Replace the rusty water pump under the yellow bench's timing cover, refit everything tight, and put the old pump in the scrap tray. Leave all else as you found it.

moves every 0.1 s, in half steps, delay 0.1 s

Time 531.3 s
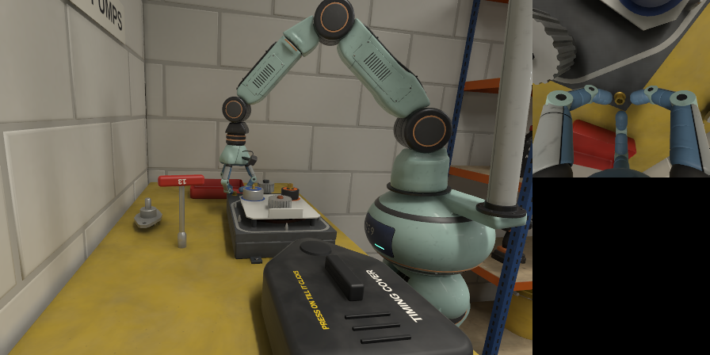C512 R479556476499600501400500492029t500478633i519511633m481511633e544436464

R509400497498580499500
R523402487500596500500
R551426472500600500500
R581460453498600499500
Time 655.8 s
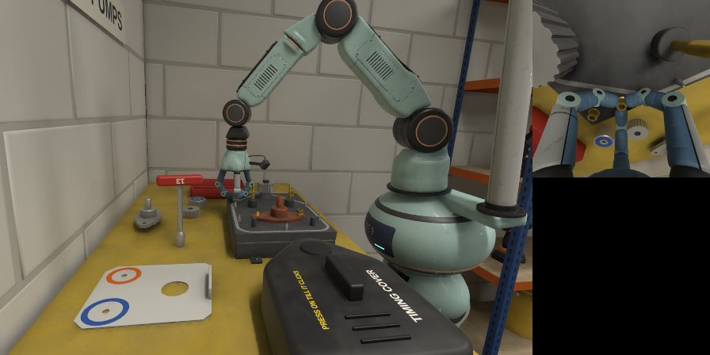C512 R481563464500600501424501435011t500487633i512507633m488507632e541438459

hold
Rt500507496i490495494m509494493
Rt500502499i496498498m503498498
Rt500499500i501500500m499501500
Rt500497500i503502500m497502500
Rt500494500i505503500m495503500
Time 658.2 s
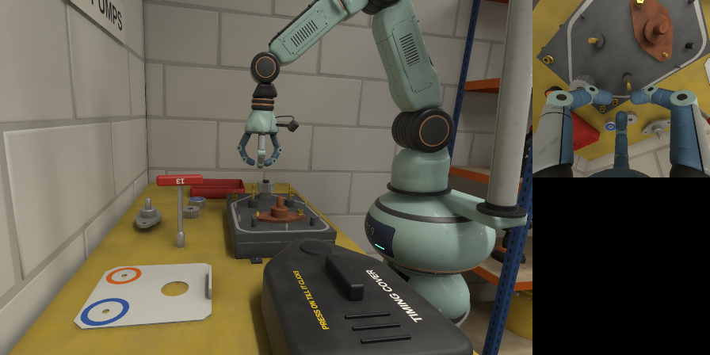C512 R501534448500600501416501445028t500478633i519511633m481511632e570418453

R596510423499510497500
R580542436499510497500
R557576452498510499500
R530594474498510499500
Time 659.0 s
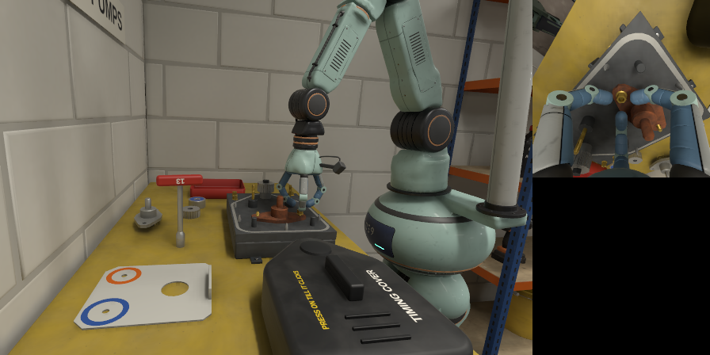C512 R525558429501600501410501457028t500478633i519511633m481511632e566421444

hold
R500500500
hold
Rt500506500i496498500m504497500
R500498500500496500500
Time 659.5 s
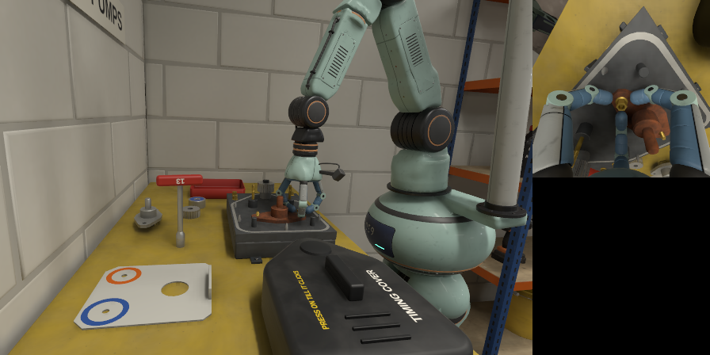C512 R525560429500600501410501457028t500478633i519511633m481511632e565421444

R500498500500492500500t500506500i495498500
Rt500504500i495498500m504498500
R500500500500498500500t500504500i496497500m504498500
Rt500504500i496497500m504498500
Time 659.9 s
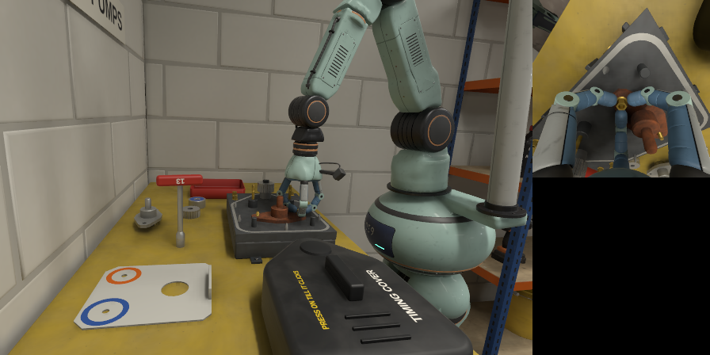C512 R526559429500600501412501453016t500485633i514509633m485508633e565421444

Rt500504500i496497500m504498500
Rt500500499i495497500m504498500
R498498499t500504496i493496495m506496495
R498482499t500509492i487493488m513493489
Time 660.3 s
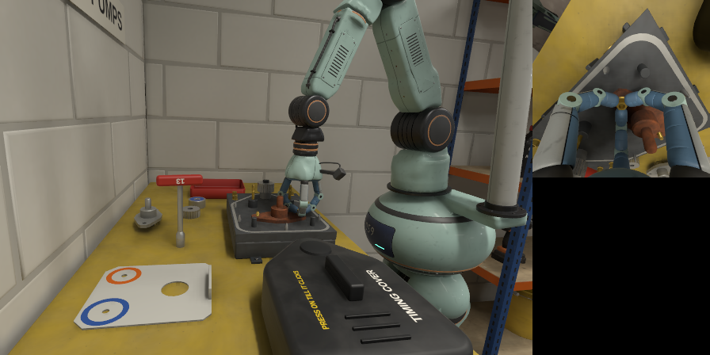C512 R526559429500600501412501453011t500487634i512506634m488507634e566421444

R500458500500498500500t500514490i482491483m518490484
R502424501500496500500i483491484m517490485
R502402508500492500500
R502408543500490500500
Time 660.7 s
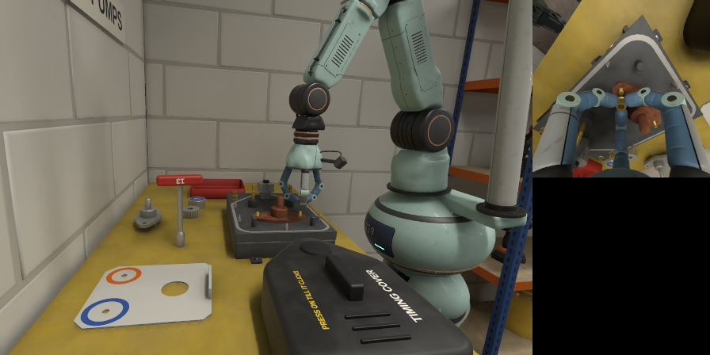C512 R525547429500600501413500451011t500487633i512507633m487507633e578415449

R504430583500490500500
R503462612501490498500
R505490627501490498500
R504506632501492498500
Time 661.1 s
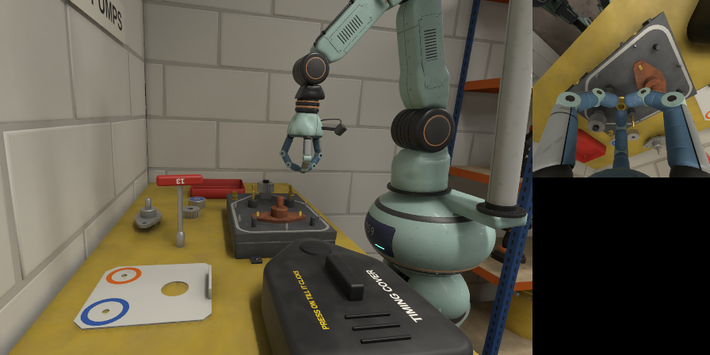C512 R526534445500600500416500445011t500487633i512507633m487507633e588412455

R504520624503492499500
R503560592503490499500
R501600554503490499500
R500610524503490499500
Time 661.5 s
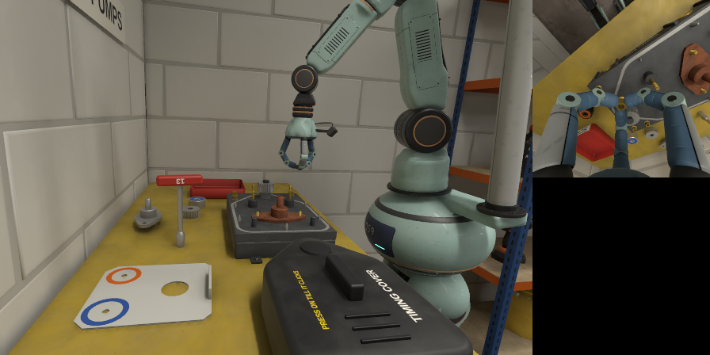C512 R527543471501600499421500439011t500487633i512507633m487507633e578415460

R500598507502492501500
R502568501
R503540499
R503518499502500501500
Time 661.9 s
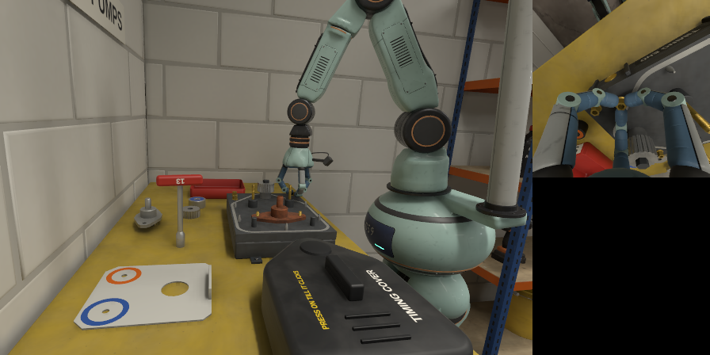C512 R527561472501600500424500435011t500487633i512507633m487507633e564421462

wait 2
Rt500510494i486492489m514491489
Rt500503498i495497497m505497497
Rt500499500i501500500m499500500
Rt500497500i503502500m497502500
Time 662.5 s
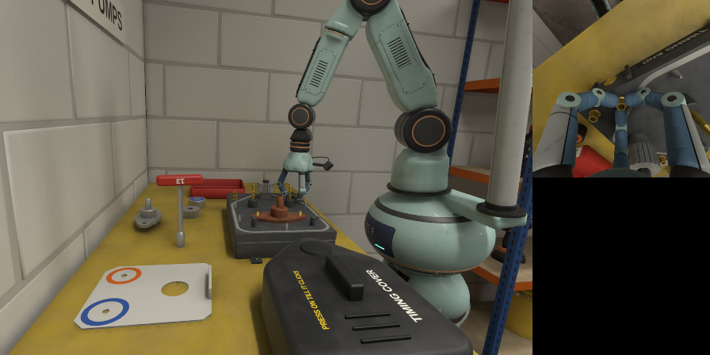C512 R527562472500600501424500435011t500487633i512507633m487507633e564421462

Rt500494500i505503500m495503500
Rt500491500i509505500m492505500
Rt500492500i509505500m492504500
Rt500494500i508505500m494504500
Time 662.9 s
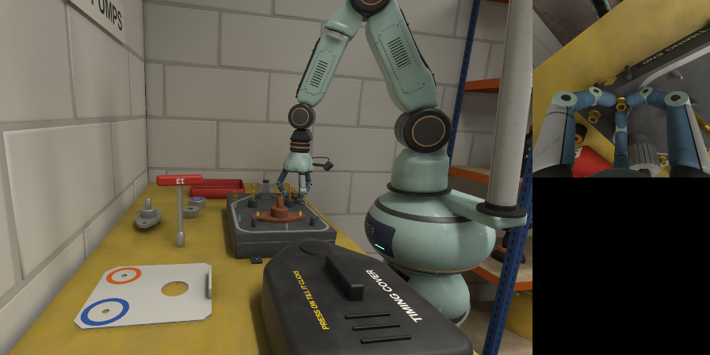C512 R527563472500600500424500435024t500480633i517510633m482510633e563421462

Rt500496500m496502500
Rt500499500m499501500
Rt500501500i499500500m501499500
Rt500507498i494496497m506496497
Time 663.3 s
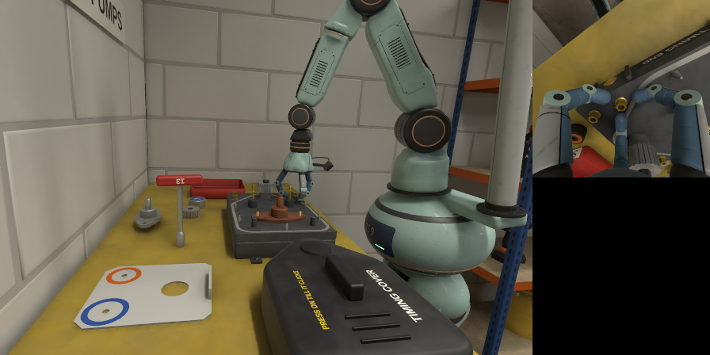C512 R527563472500600500424500435034t500476632i523513632m478513632e563421462

Rt500512495i487492493m513493493
Rt500514492i483490488m517490488
Rt500510495i487493492m513493492
R500498500t500486504i512507506m487507506
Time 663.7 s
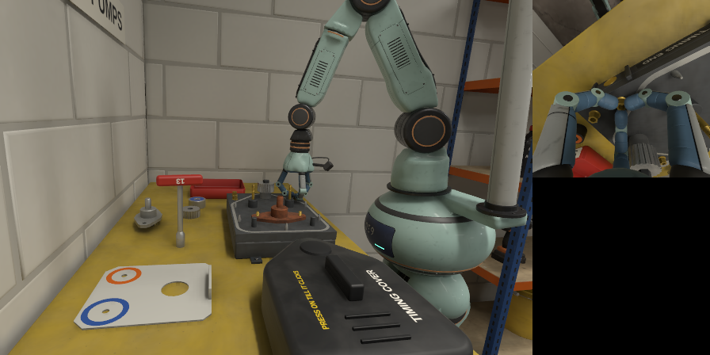C512 R527563472500600500424500435010t500487628i511506626m489506626e563421462

R500484500t500476507i521513509m478513509
R500462500t500474506i525515508m475515508
R500434500t500489502i512507503m488507503
R499410497t500499500i502501500m499501500
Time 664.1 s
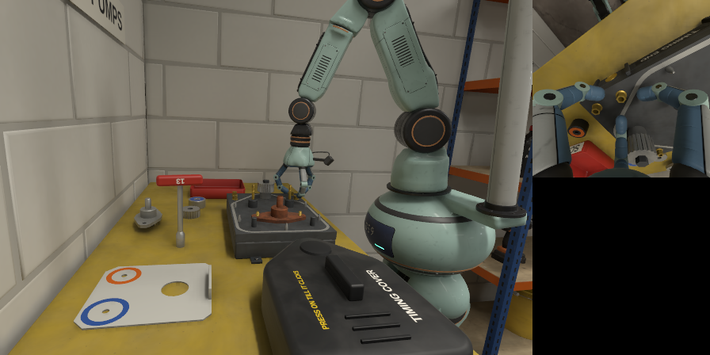C512 R527554472500600501424500435059t500463634i532519634m468519635e571417461

R494398484t500504499i496498499
R489404463t500503500
R477436428i498499500m502499500
R465474399
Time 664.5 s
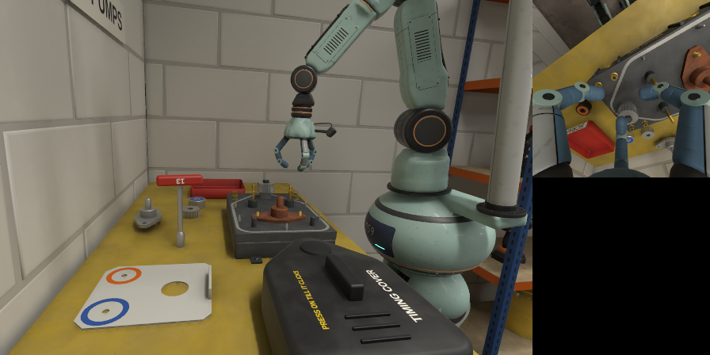C512 R525535464500600501424500435051t500467634i529517634m471517634e587412457

R461494384
R462502382
R461506384
R464518390
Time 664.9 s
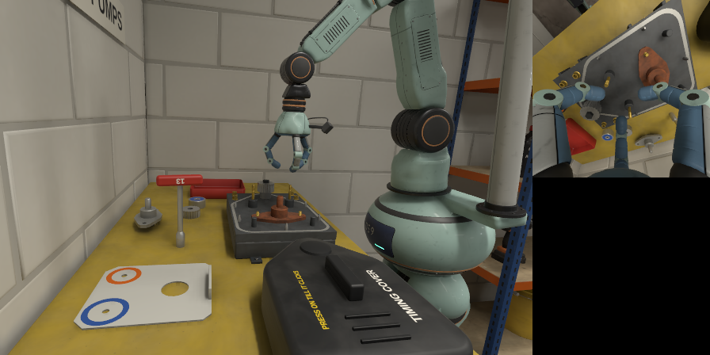C512 R516535439500600502424501435050t500467634i529517634m472517634e580414452

R473554416
R483590447
R493596475
R497584493
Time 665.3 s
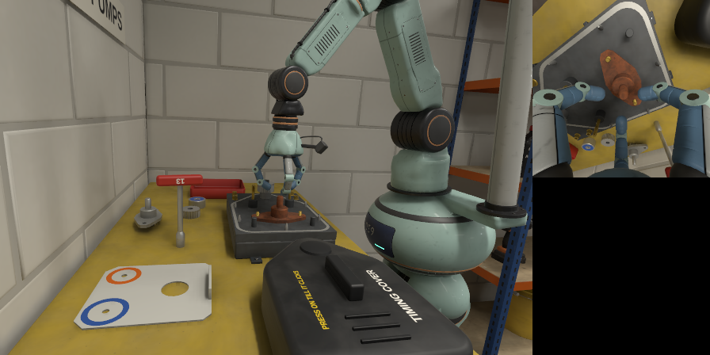C512 R512550426500600501424501435050t500467634i529517634m472517634e565421445

R500564500
R500544500
R500524500
hold
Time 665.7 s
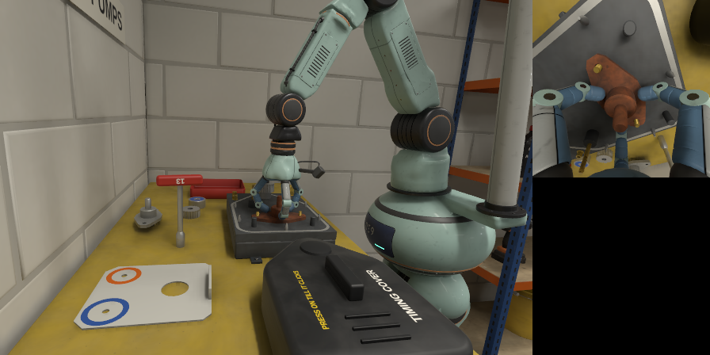C512 R512560426500600501424501435050t500467634i529517634m472517634e558426442

hold
R503502499t500505499i495497499m505497499
Rt500511499i490494499m510494499
R502502501
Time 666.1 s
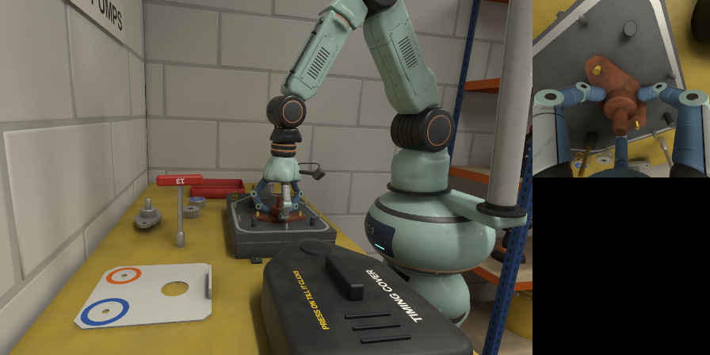C512 R512560426500600501424501435045t500470633i527516633m474516634e558426442

Rt500504500m504497499
Rt500503496i489493492m512493492
Rt500512490i478487482m522486481
Rt500520486i472483473m529482472
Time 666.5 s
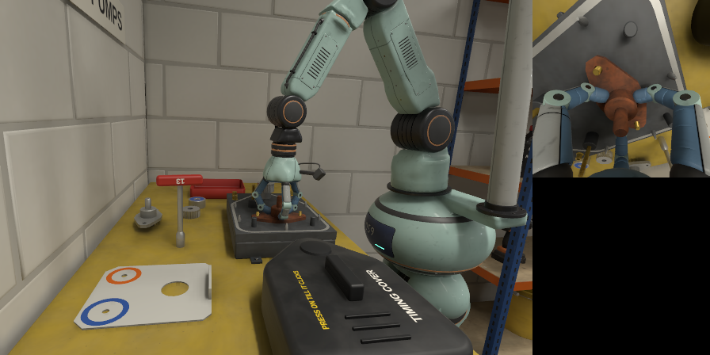C512 R512561426500600501424501435036t500473632i522513632m478513632e558426442

Ri473485476m528484475
Rt500519488i473485477m528484476
R502496501
R502490501
R502482501
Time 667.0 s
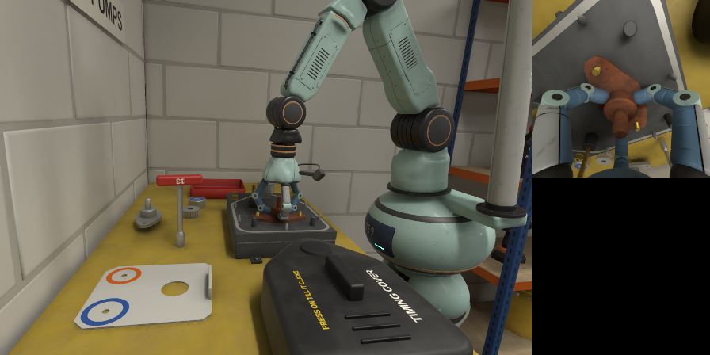C512 R512561426500600501424501435036t500473632i522512632m478513632e558426442

R502476501
R502474501
R502474501
R502466501
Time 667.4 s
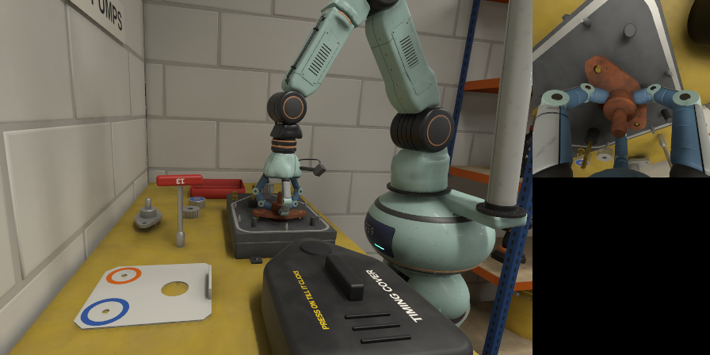C512 R512557426500600501424500435036t500473633i522512632m478513632e561424443

R502466501
R500474500t500521485m527484477
R500478500t500522483
hold
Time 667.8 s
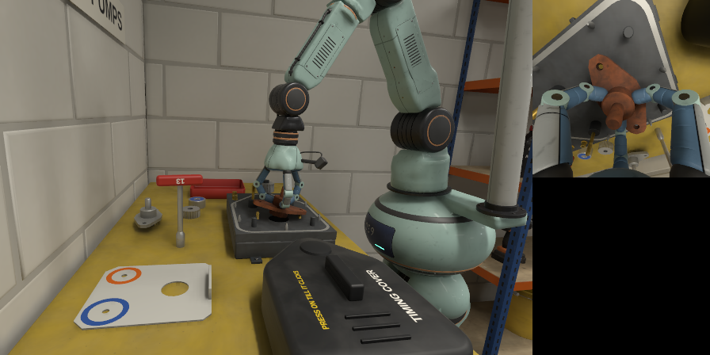C512 R512553426498600500424499435036t500470636i521511632m478511631e564422444

hold
hold
R500472500
R499452502
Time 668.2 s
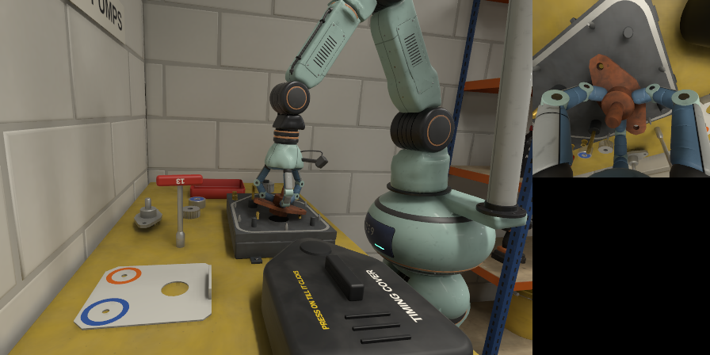C512 R513552426498600500424499435036t500469637i522511632m479511631e565421445

R497426501
R497408501
R500412500t500520487i474482475m528485475
R501422498
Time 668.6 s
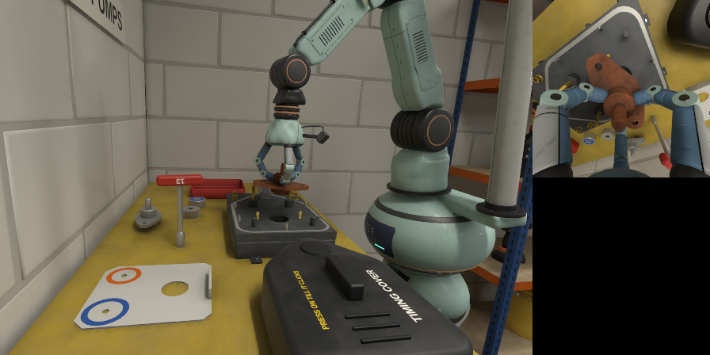C512 R512534426499600501424500435035t500472633i521514632m479512632e575416448

R501438498499500497500
R500456500
R499476502
hold
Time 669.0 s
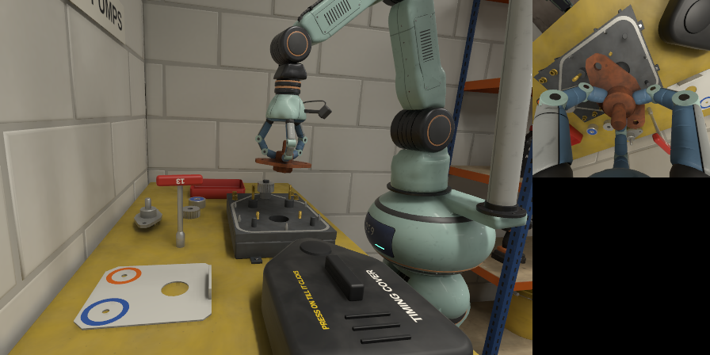C512 R512525426500600500424501435035t500471633i521513632m479511632e581414450

R500498500t500521489
hold
B501500500
B510500500
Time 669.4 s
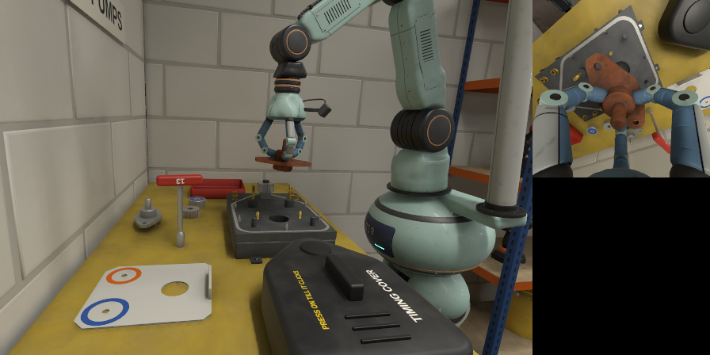C512 R512525426501600500424501435036t500471634i521512632m479511632e580414450

B523500499
B533500499
Rt500521489i473484474m527486474 B533500499
B522499499
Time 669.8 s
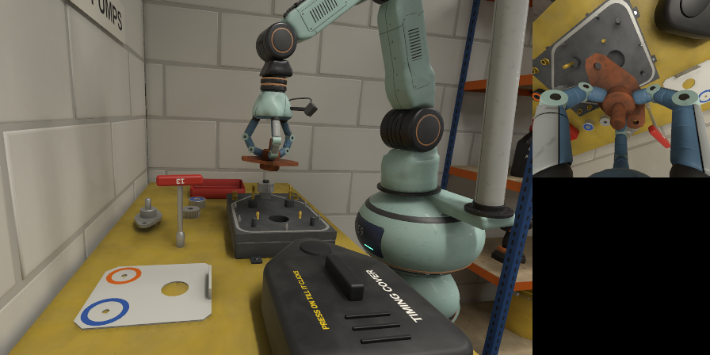C512 R502525425500600500424501435036t500471634i521512632m479511632e572414449

hold
hold
hold
hold
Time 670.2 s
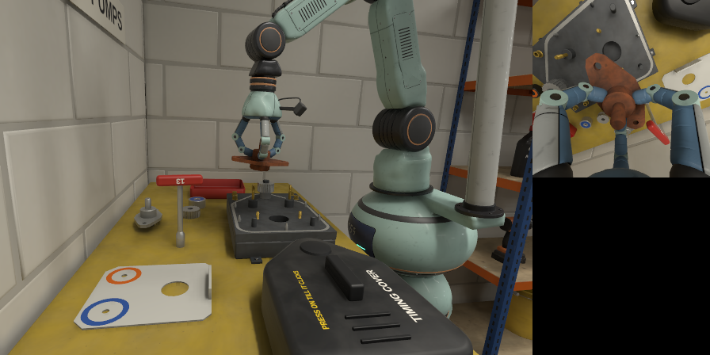C512 R499525425500600500424501436036t500471634i521512632m479511632e566414448

Rt500520490m527486473
hold
hold
R501474506500502500500
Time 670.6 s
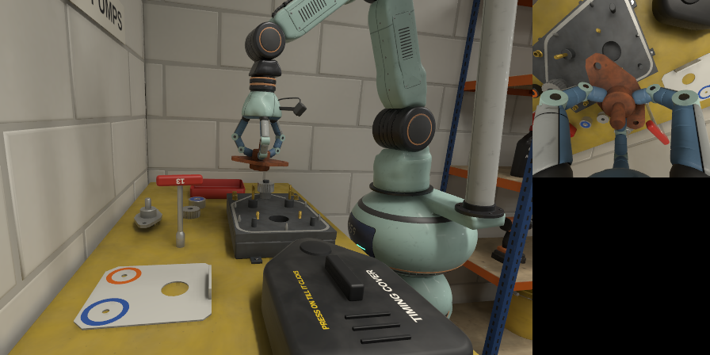C512 R499525424501600500424501436036t500470634i521512632m479511631e567414448

R493456517500506500500
R482462555500510500500
R470480593500510500500
R461490614500512500500
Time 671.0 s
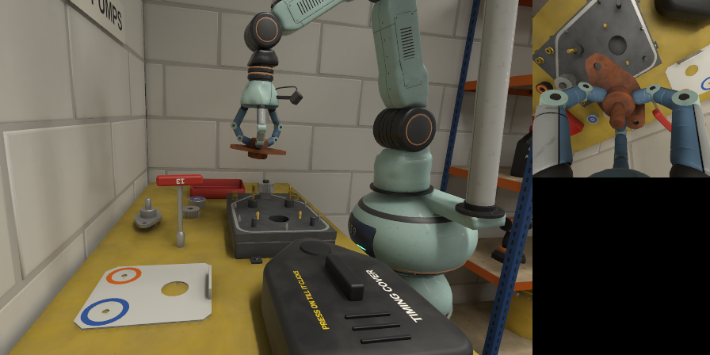C512 R495518436500600500420500440036t500470634i521512632m479511631e569414451

R459498620502512501500t500520490i473484473m527486472
R460502623503512499500
R459502620503512499500
R458502621502512501500
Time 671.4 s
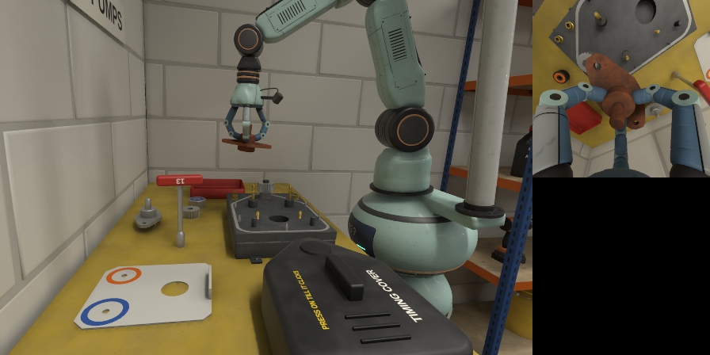C512 R487518459501600500415501447036t500470634i522512632m480511631e565415454

R461502621502512501500
R461502621502512501500
R459502620502512501500
R460504623503512499500
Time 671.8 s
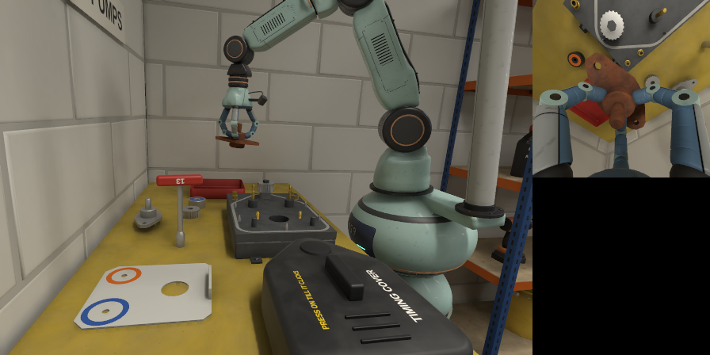C512 R477519489500600500410500456036t500470634i522512632m480511631e552420464

R459504620503512499500
R458502621502512501500t500520491m527486471
R460502623502512501500
R461508621502512501500
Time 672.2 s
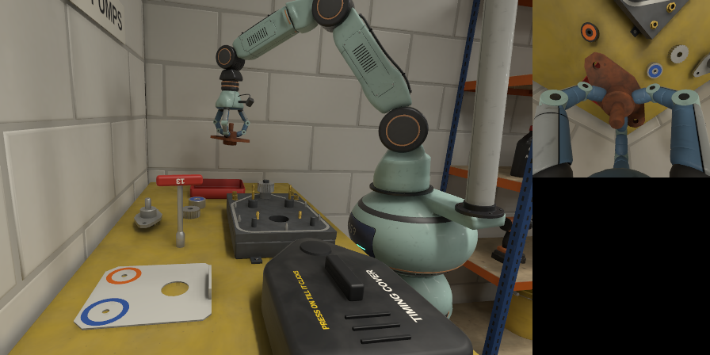C512 R468520515501600500407501464036t500469635i522511632m481512630e541430477

R462520612502512501500t500522490m526485473
R471558582502512501500
R482596548502514501500
R492614519502514501500
